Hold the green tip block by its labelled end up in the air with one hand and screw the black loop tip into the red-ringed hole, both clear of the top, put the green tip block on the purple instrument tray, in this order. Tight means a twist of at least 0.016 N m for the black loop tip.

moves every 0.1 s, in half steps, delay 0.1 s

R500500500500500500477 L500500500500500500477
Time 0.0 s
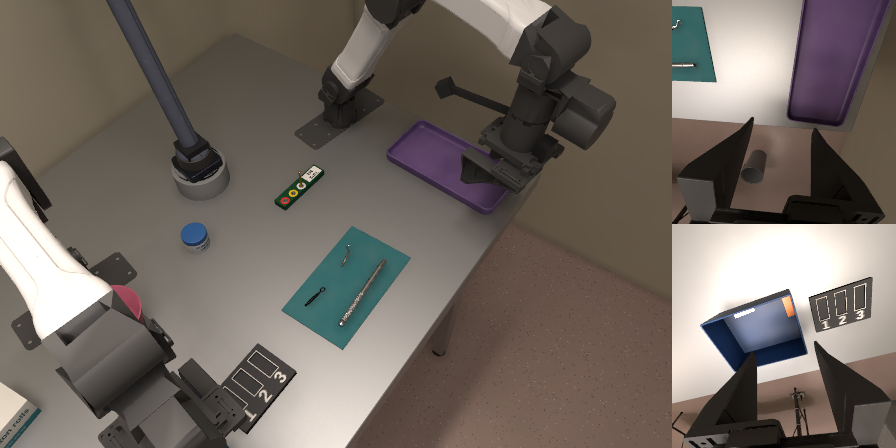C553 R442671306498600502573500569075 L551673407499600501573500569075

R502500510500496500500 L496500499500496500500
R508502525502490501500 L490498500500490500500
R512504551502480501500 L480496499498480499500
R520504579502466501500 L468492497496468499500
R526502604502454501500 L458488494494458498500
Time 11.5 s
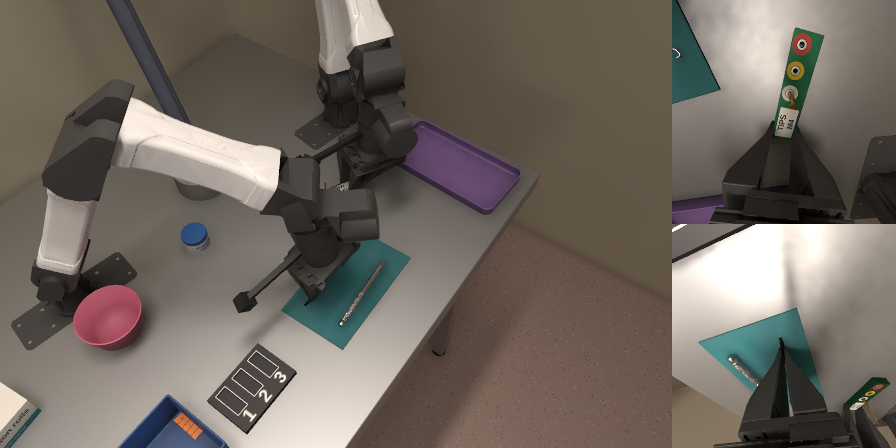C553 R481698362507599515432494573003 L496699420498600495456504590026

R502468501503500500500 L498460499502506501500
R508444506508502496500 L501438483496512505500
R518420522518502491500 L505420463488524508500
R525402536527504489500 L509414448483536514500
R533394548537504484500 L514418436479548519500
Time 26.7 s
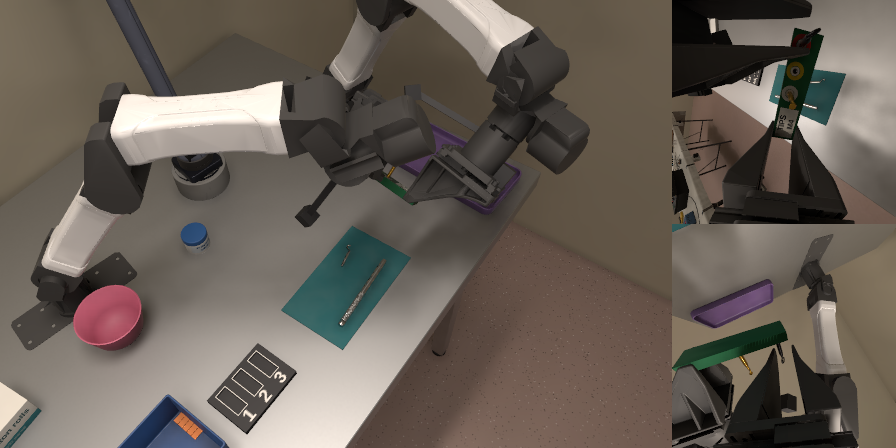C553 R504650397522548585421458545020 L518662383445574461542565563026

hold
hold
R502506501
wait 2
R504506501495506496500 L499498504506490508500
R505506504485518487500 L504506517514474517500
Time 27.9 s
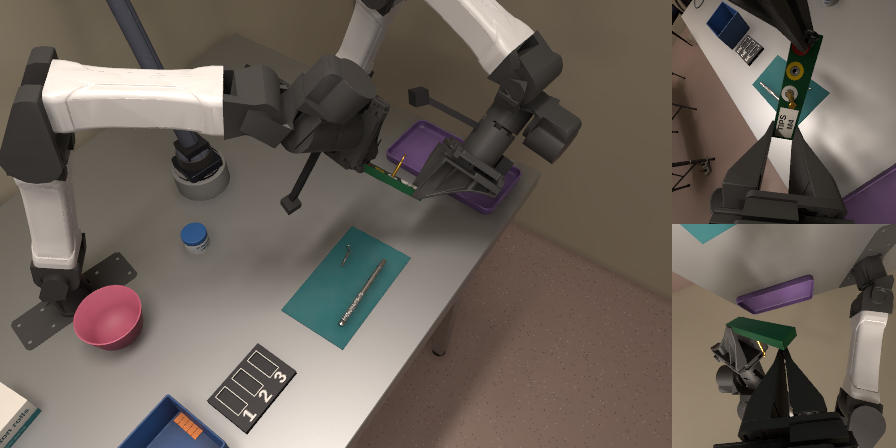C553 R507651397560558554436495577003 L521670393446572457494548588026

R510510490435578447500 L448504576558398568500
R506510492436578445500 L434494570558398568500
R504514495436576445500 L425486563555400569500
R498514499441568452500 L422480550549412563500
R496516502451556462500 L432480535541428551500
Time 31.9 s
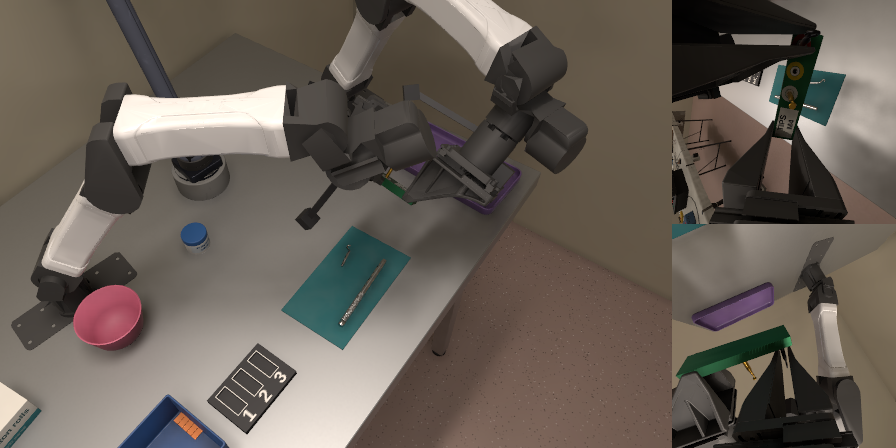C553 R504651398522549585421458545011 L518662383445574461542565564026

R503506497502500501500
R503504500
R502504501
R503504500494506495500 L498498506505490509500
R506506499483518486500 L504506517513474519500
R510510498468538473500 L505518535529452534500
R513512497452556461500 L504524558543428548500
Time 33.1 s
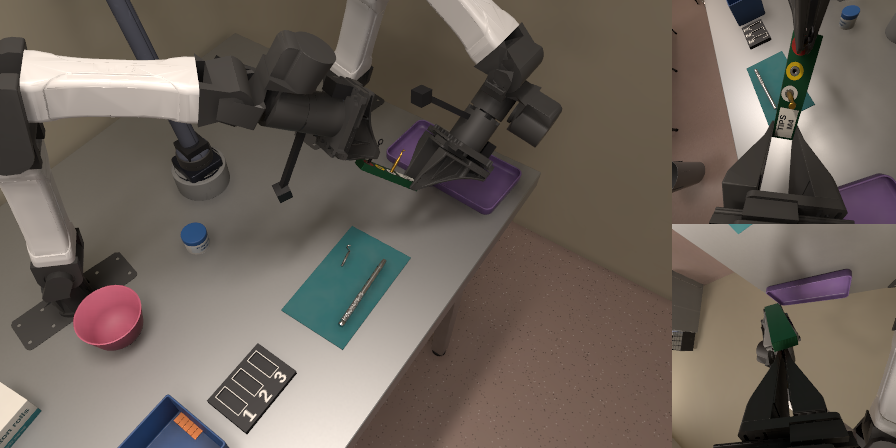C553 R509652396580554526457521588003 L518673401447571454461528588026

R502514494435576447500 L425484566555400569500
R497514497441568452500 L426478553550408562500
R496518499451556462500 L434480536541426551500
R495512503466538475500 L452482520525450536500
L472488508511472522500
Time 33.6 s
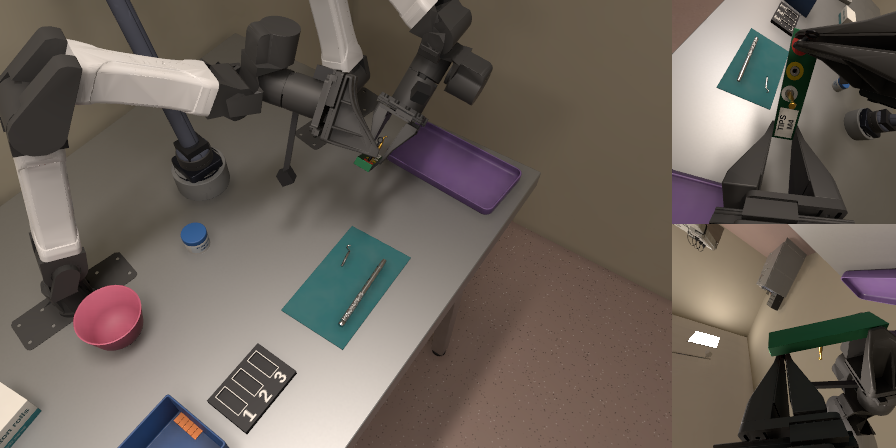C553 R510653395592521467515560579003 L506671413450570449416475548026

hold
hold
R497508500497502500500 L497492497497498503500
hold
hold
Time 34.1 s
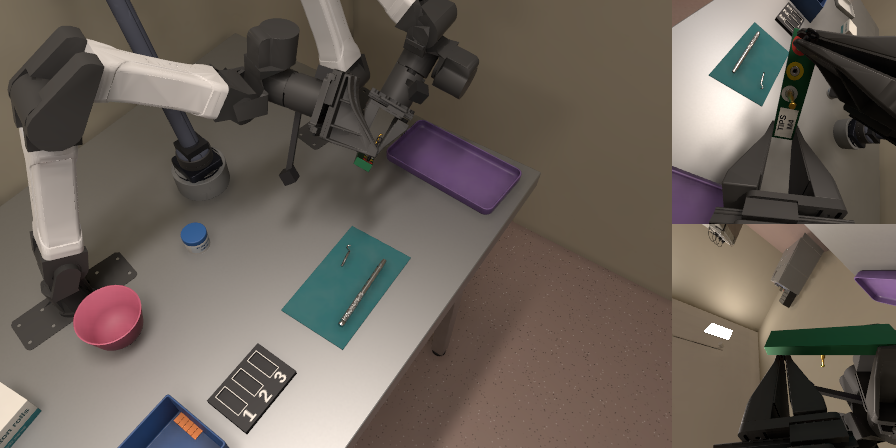C553 R510653395590513458525564573003 L502671415451570448413466536026

R497506500499502502516
hold
hold
hold
R499502502503494505500 L508494491491508498500
R499496502515480513500 L525498482480522486500
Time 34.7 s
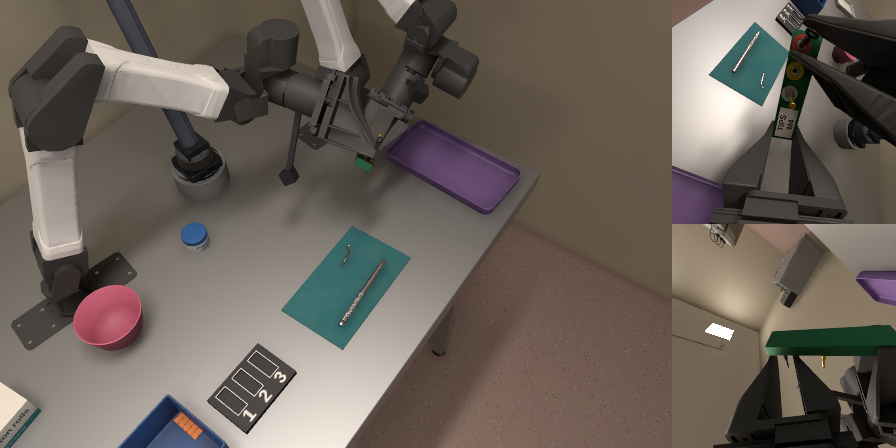C553 R510653395590513458525564572019 L503671415451570448413466536026

R497490503532462527500 L542500467466546472500
R494488501549446541500 L559502450449568458500
R490492500559434551500 L564498438441584449500
R485502506564428558500 L560492430438592446500
R480506509564426561500 L545482423438596446500
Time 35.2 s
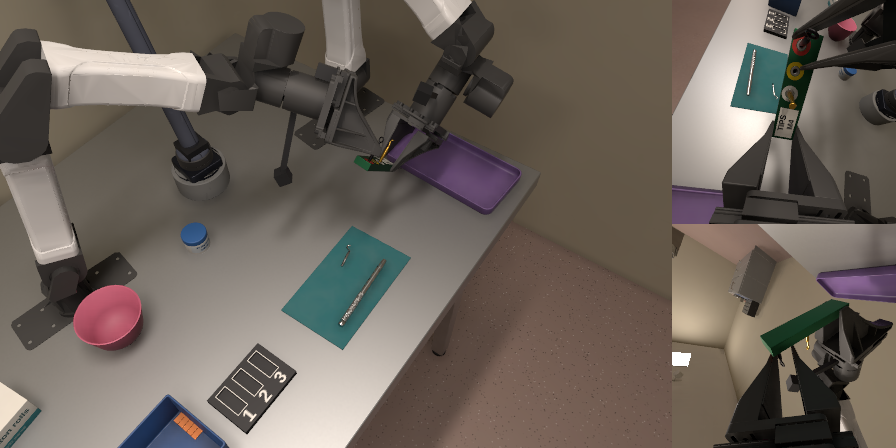C553 R511653395592539491489546588019 L512672408448569450429497570026

R477498509565424559500 L535472417438598446500
R479486506568426553500 L520462416438596446500
R483484504569424552500 L505452416438596446500
R484488500563432546500 L490450427446588453500
R487490500552446540500 L482454444456572462500
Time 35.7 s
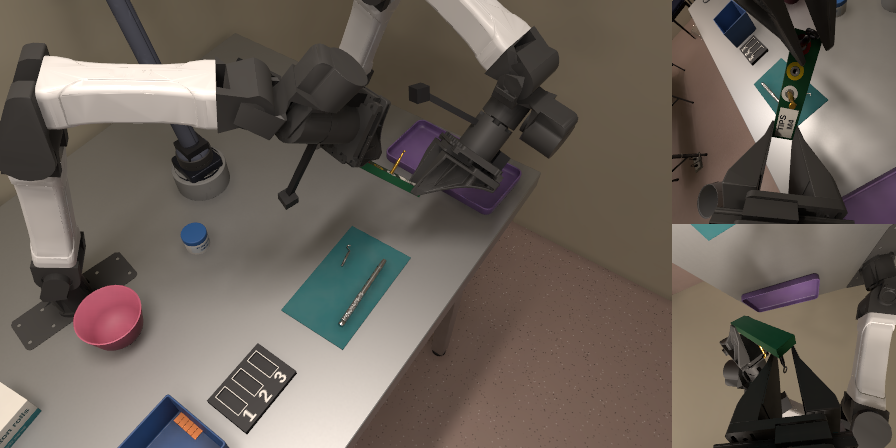C553 R507654397553560560431488572019 L520667391445572457502553585026

R490492497537464528500 L480466465469550475500
R494492498521482515500 L484478482
L489486494494512498500
L494492498
hold
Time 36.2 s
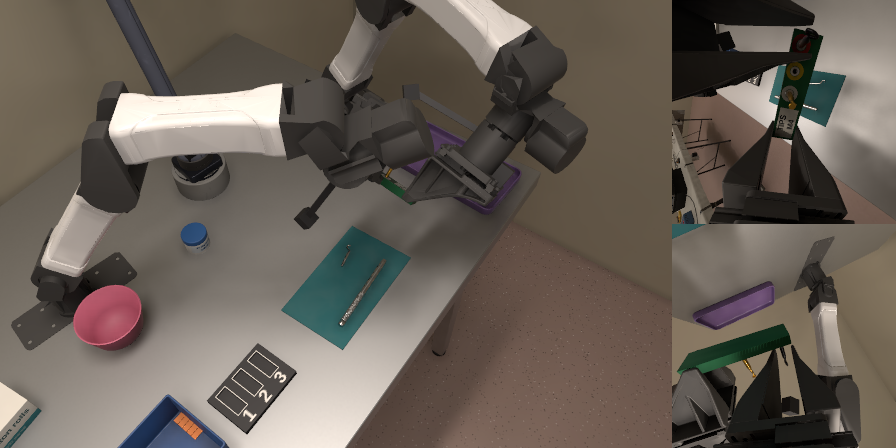C553 R504652397522549585421458545019 L517662383445574461541565564026

R508510499501500498480
hold
hold
hold
hold
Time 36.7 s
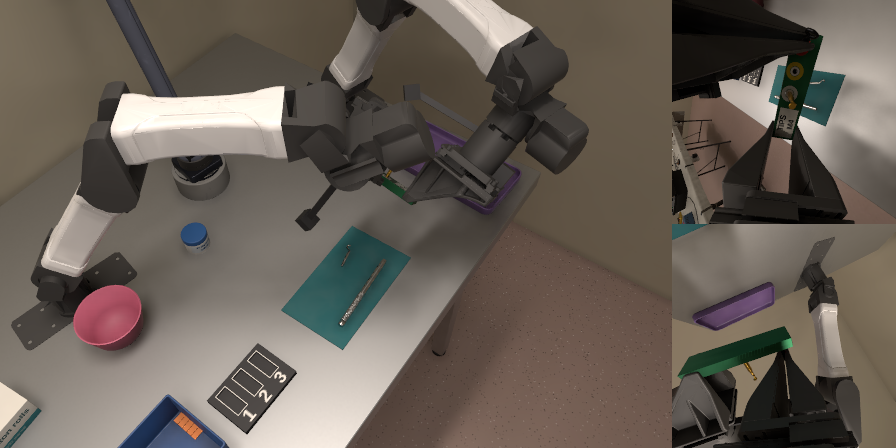C553 R504652397523548584421459545004 L518662383445574461542565564026

hold
R504508501495506496500 L498498506505490509500
R507506501485518487500 L504506517513474519500
R510506498466536475500 L504516537529450534500
R513506497449556461500 L501524558543426548500
R515508494440570450500 L493524572553410559500
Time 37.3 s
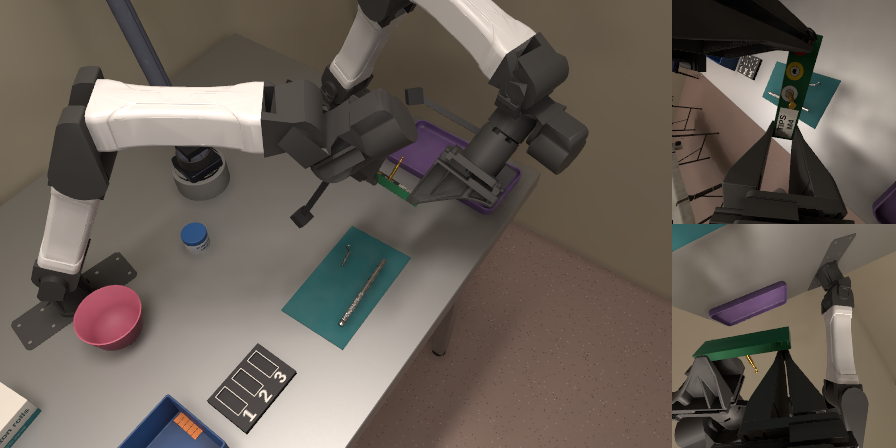C553 R505652397537555575424472559004 L520666387445573459524560576026

R516510490436578445500 L479520579556402564500
R515506489436578445500 L463512576558400565500
R510504490436578445500 L449506575558400568500
R506504492436578445500 L436496569558400568500
R505510497436576445500 L425488563558402568500
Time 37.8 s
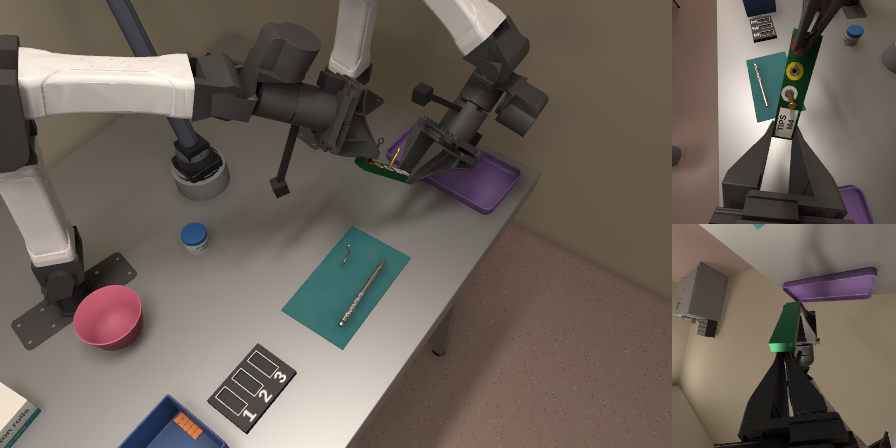C553 R509653396584552518464527589004 L517672403448571453452521585026

R502508501443568450500 L425482550550410562500
R499508504452554461500 L434482536539428550500
R498506509469536472500 L454486522526450534500
R498506509481518485500 L474490510
L489492501502488510500
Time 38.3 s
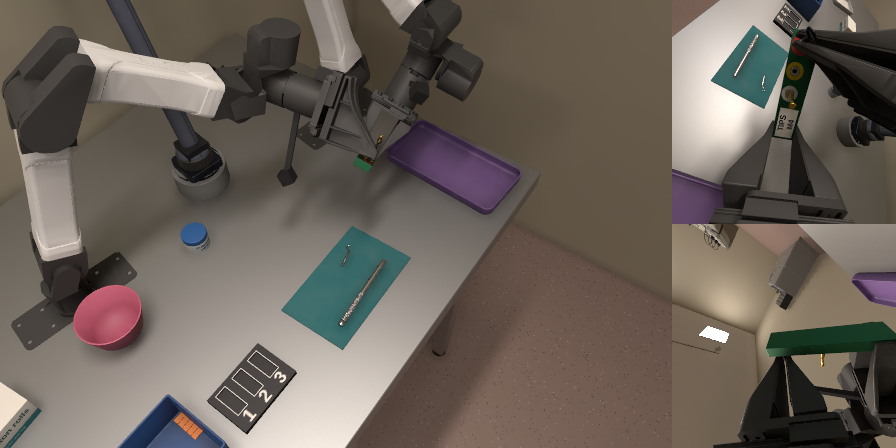C553 R510654394590515459523564573004 L503671414451570448414467538026

hold
hold
R499504504500500500516
hold
hold
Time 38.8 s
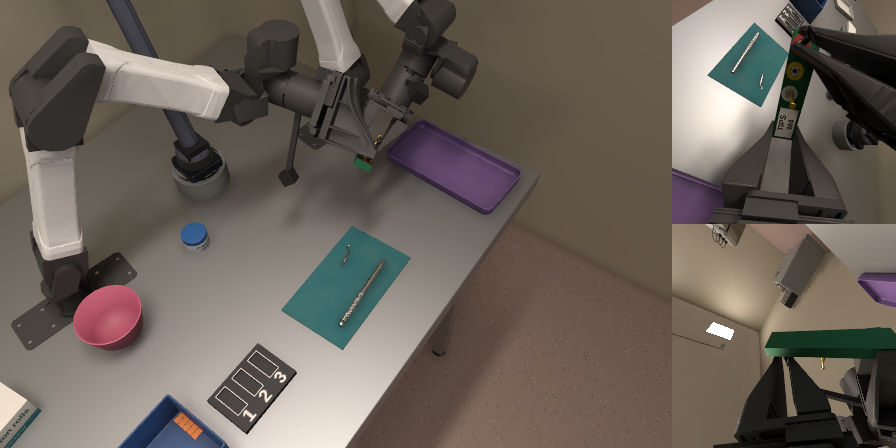C553 R510654394589513457525565572008 L502670414451569448413465536026

hold
R499500504505492504500 L506496492493508496500
R500494503515480513500 L526500485481522485500
R496490505532462527500 L544502469466546472500
R493488499548446542500 L562502453450570457500
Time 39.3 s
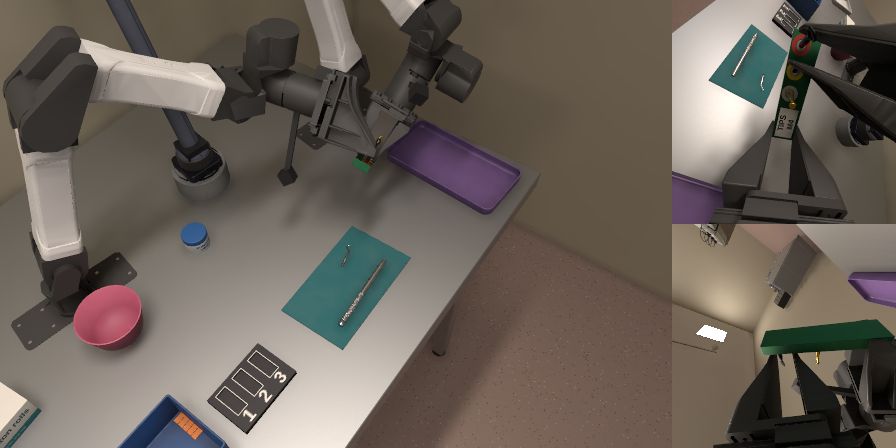C553 R510654395592519465517562576020 L504671413450569448415471544026

R490492500561434552500 L565498440439586448500
R485500506564428558500 L562494431436594445500
R480504509565426559500 L548486426439596445500
R477498509567424557500 L535476420439596445500
R479486506569424554500 L519464417438596446500
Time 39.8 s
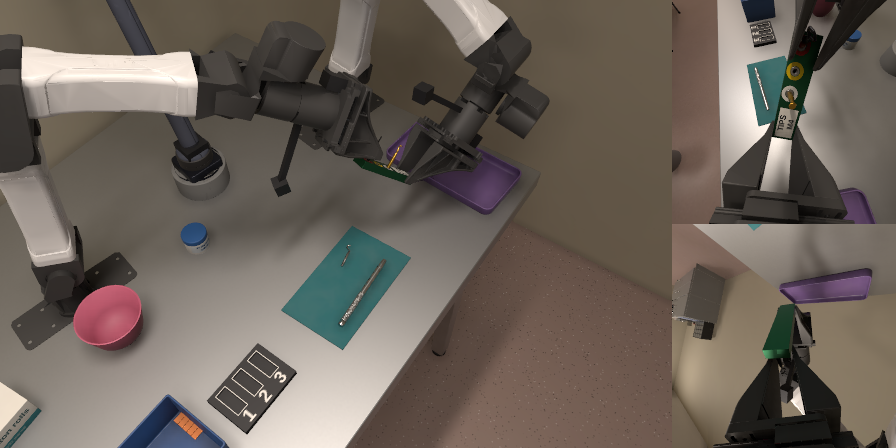C553 R508655396578557526456520587020 L517671400446570454461528588026

R483484504568424553500 L503454417438596446500
R486486501563432549500 L490450427444588451500
R487490500552446540500 L481452441455574460500
R490492497537464528500 L481464464469552475500
R494492498523482513500 L485478480
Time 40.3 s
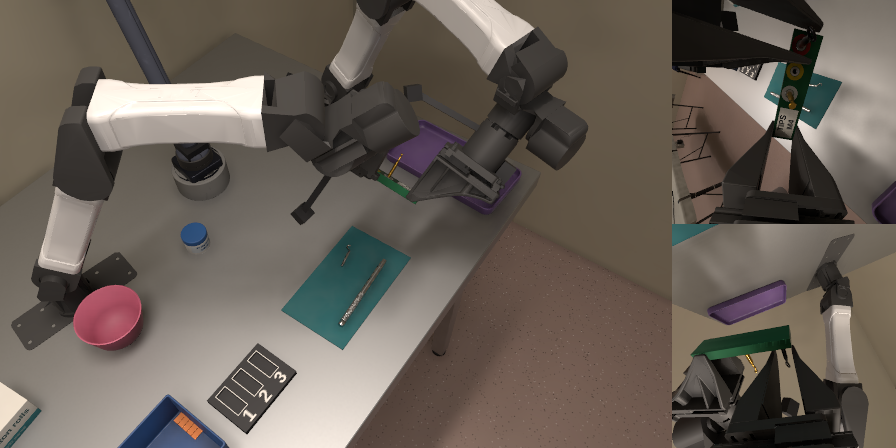C553 R505653397528553580422464551020 L518663384446574460534563570026

hold
hold
hold
R506510499500498500480
hold
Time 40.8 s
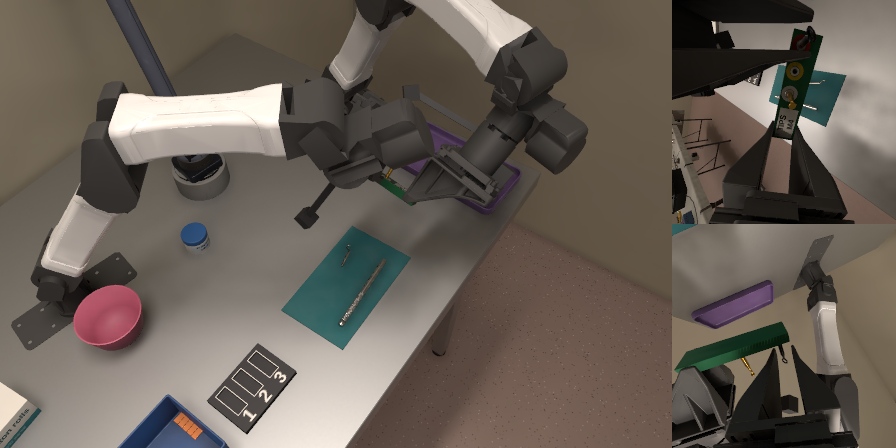C553 R504650397523548585421459545019 L517662383445574461541565564026

hold
R500508500
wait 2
R502510501494506498500 L496496507505492509500
R503508503483520489500 L503504518515474520500
R507510498468538476500 L504516537529452534500
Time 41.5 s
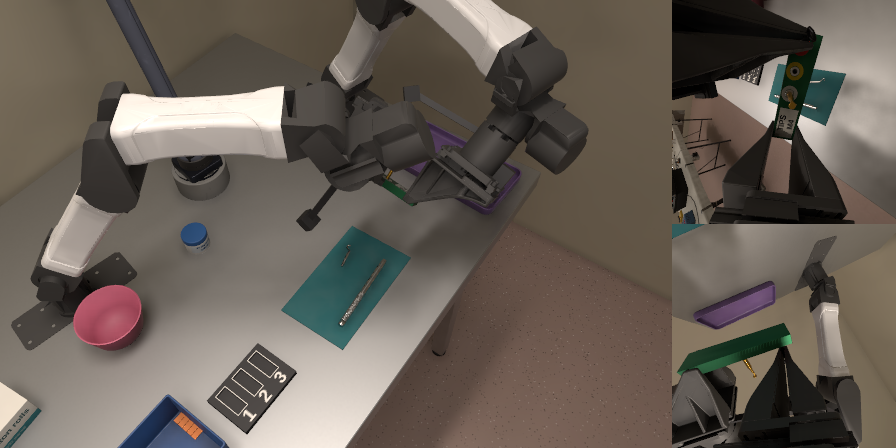C553 R505651397525549584421460546004 L518663383446574460540564565026

R510512498451556462500 L501524558545426550500
R512514495440570453500 L493524572553410559500
R513514490435576449500 L479520579556402564500
R510512488437580448500 L464512579558400568500
R510510488435580447500 L449504577558398568500
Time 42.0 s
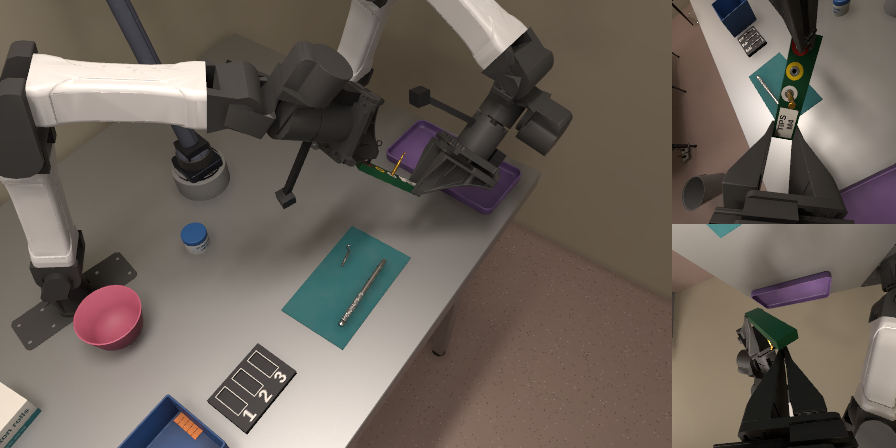C553 R508652397571557541445508583004 L520672397447572455477539589026

R506512489435578447500 L436494572558400568500
R504516493434578448500 L424484564556400567500
R498516496440570453500 L424478551550410562500
R496518499451556462500 L431480537541428551500
R495514503466538475500 L451484522525452536500
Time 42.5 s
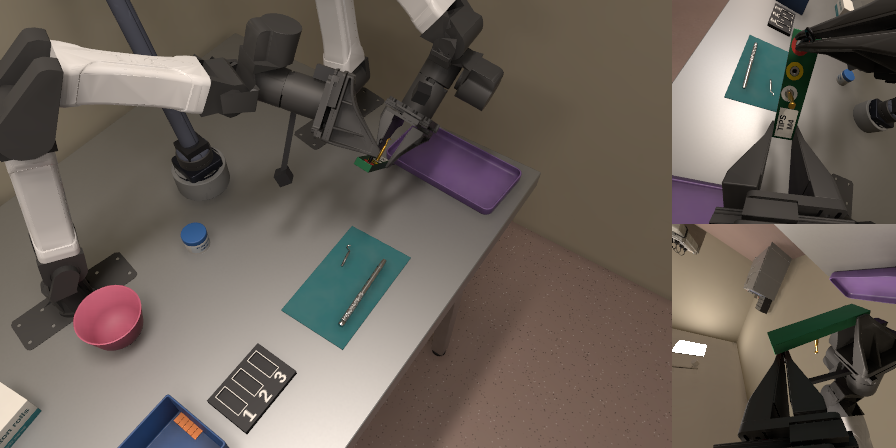C553 R510653394592524470511558581004 L507671412450570449417479552026

L472488508512474520500
hold
hold
hold
R497510500496500502516
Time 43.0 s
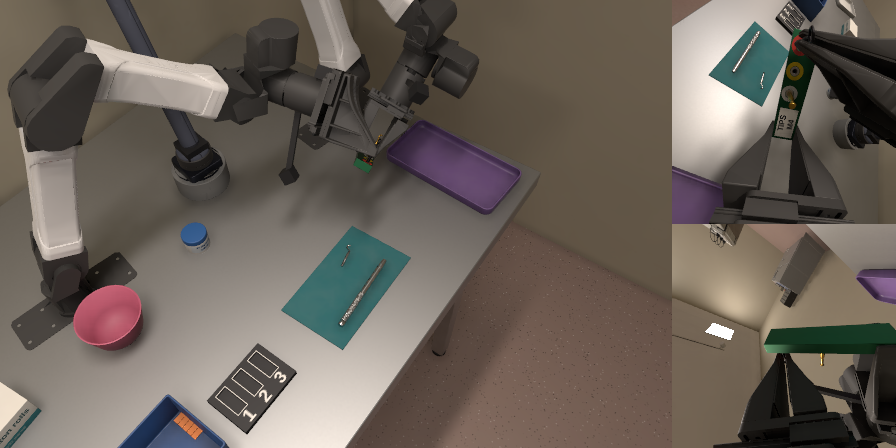C553 R510653395590512458525564573004 L502670414451570448413466536026

hold
hold
R497506500
R497504500505494507500 L505496494488506498500
R500496500516482516500 L523500485479522488500
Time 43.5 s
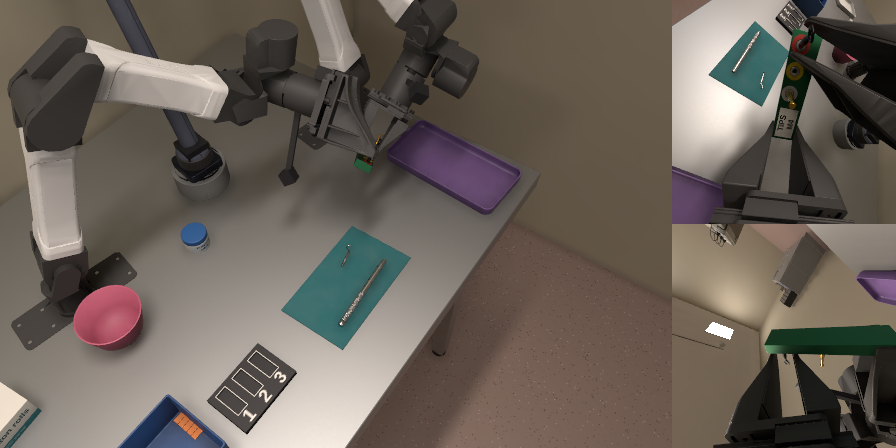C553 R510653395590512458525564572020 L503670414451570448413466536026

R497492503532464527500 L543502470465546474500
R496486499548446539500 L561500451451568459500
R490488500560434550500 L566496438441584449500
R486498504564428558500 L563492430436592445500
R481502510565426559500 L548482423436596445500
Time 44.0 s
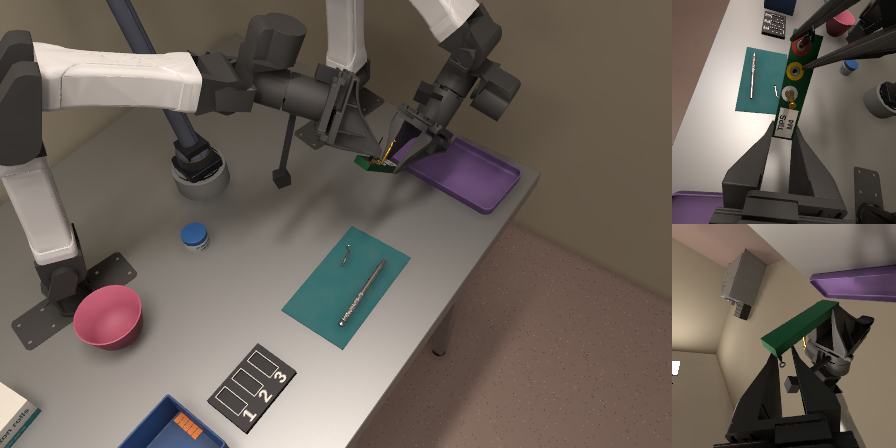C553 R510653395592539491489547588020 L511672408448569450429496570026

R477498509565424559500 L533472419438598446500
R479488506568424556500 L519462417438598446500
R482486503568426553500 L503454417438596446500
R483488502563434546500 L490452427446588453500
R487490500554446539500 L482454444456572462500
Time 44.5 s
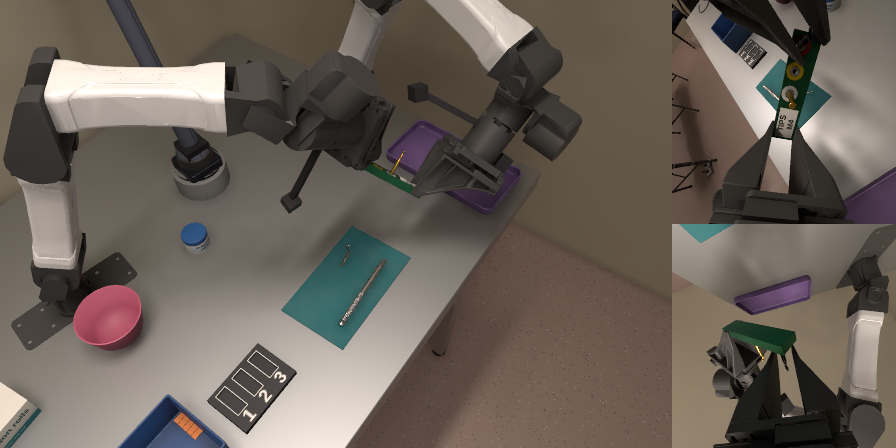C553 R506654397546559566428481567020 L520666389445572458510556582026

R491490498538464526500 L481466464469550475500
R496492499521482515500 L484478482
hold
R503496500503498500500
L496494499500502503500
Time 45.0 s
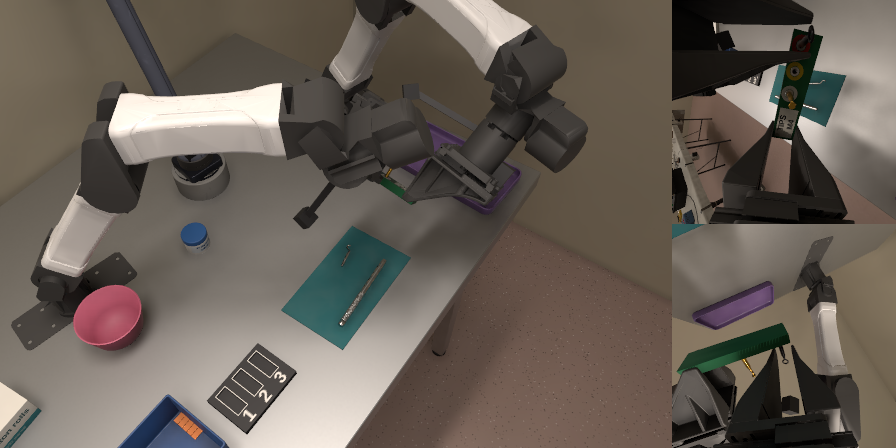C553 R504652397522549584421458545020 L517662383445574460541565564026

hold
R504512501
hold
hold
R503506500502498501480
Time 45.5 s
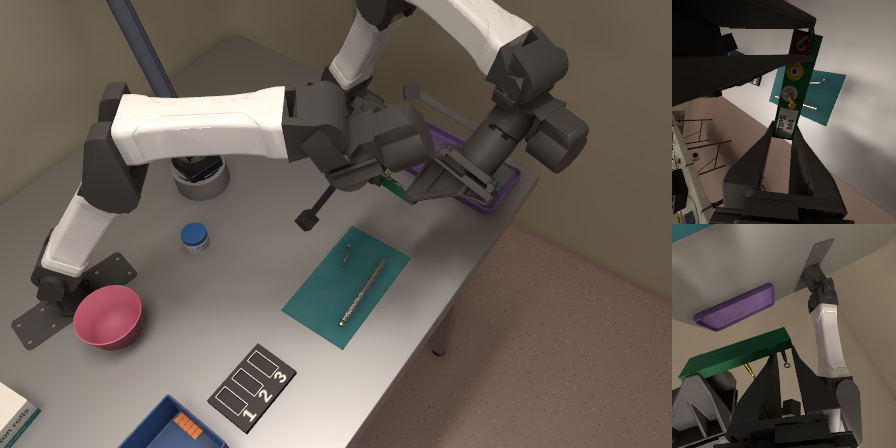C553 R504652397522549584421458545020 L518662383445574461541565564026

hold
hold
L494494501
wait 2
R504504501494508495500 L498498506505492509500
R504504501484520484500 L503506518513474519500
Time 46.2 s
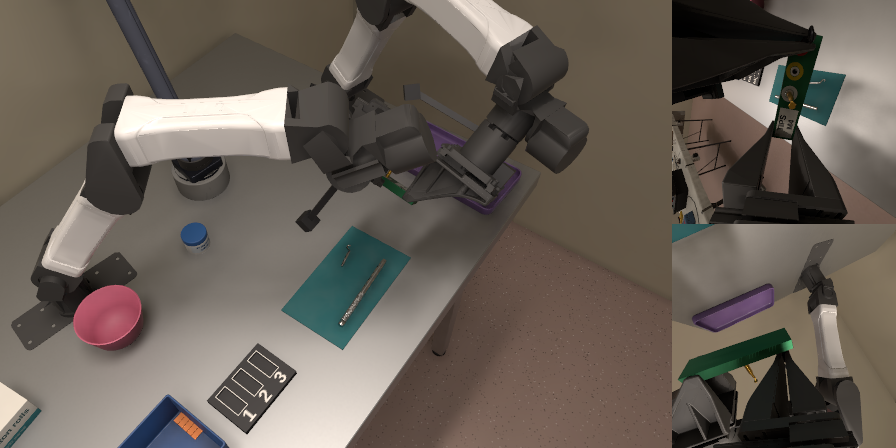C553 R504652397521549585421458544004 L518662383445574461542565564026

R508506496466538472500 L504518537529450534500
R511508496449556461500 L503528559545426550500
R515510494440570453500 L496528571553412559500
R516510490437576448500 L482524578557404563500
R512510489438578446500 L465514577558402565500
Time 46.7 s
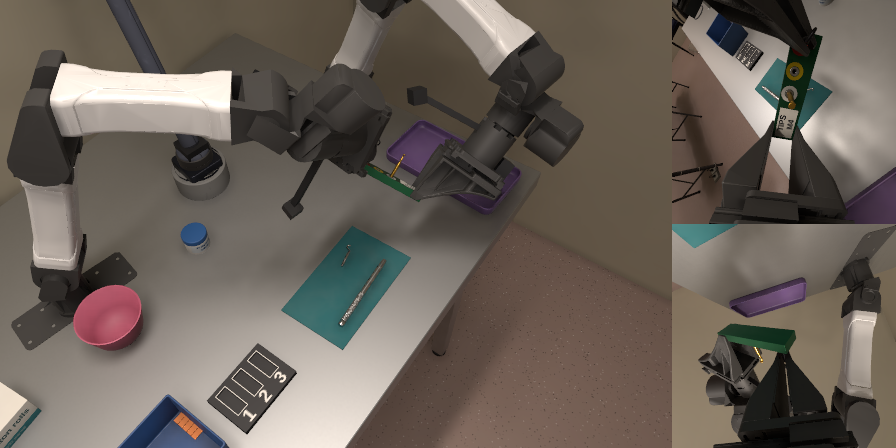C553 R507652397555558560432490573004 L521669392445572457501551586026

R509506489436578445500 L451506576556400567500
R506506492436578445500 L437496573556400567500
R504512495435578447500 L425488566558400568500
R498512499441570452500 L424482551551410560500
R496514502451556462500 L435482535542428550500
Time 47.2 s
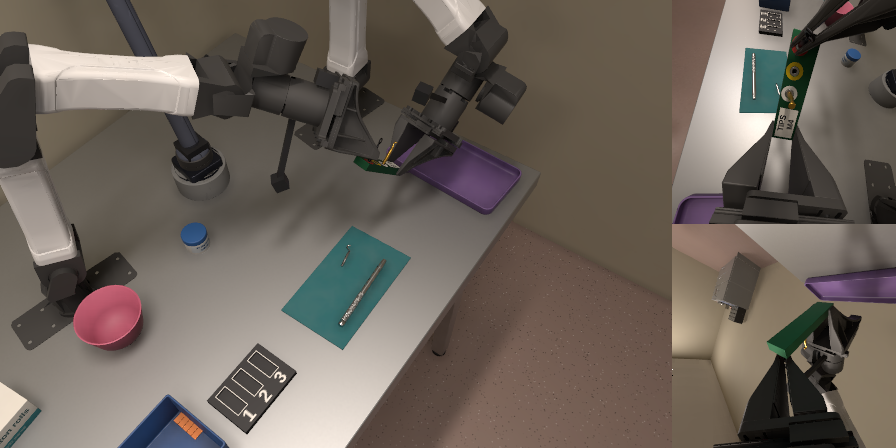C553 R510653395592537489492548588004 L511672409449570450428496569026

R495508506468536473500 L454484519526450534500
R498500509481518485500 L472488508513472521500
hold
hold
L495496496
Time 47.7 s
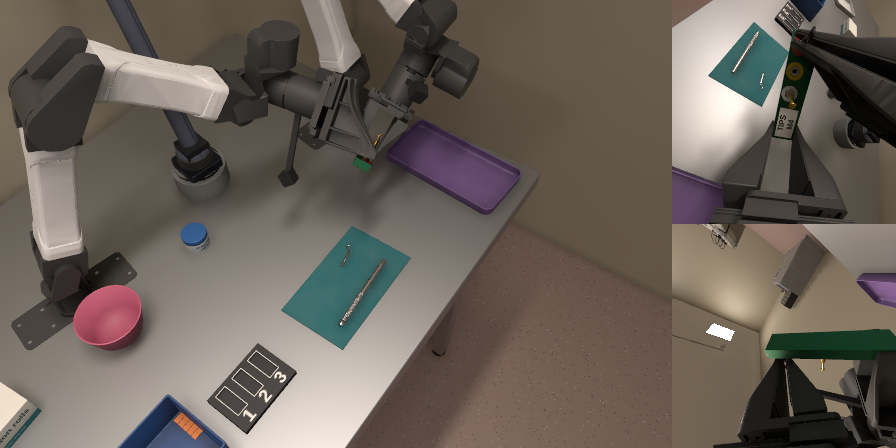C553 R510654394589513457526565572004 L502670414451570448413466536026

R498504506497498500516
hold
hold
hold
R499498507506492505500 L506498492490506497500
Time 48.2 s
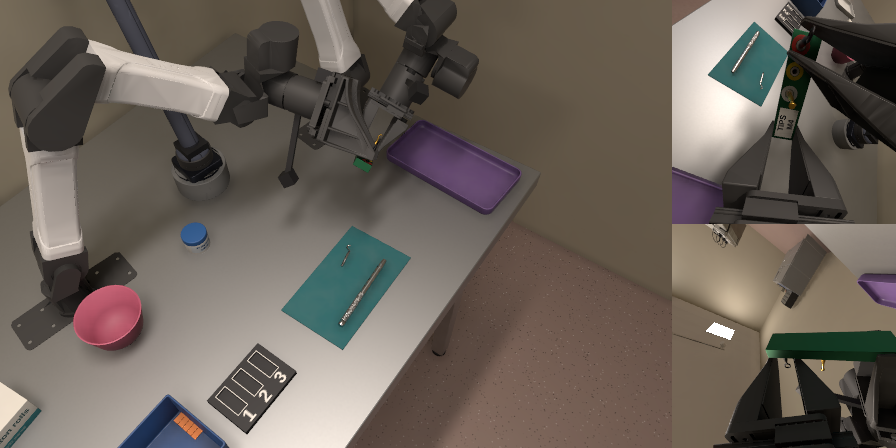C553 R510654394589512457525565572020 L502670414451570448413466536026

R501492506517480514500 L526502485480522486500
R499488504532462527500 L543504470466546472500
R496484502548446539500 L561500451449568458500
R490490500560434550500 L565496437439586448500
R486498504565428556500 L563492430436592445500
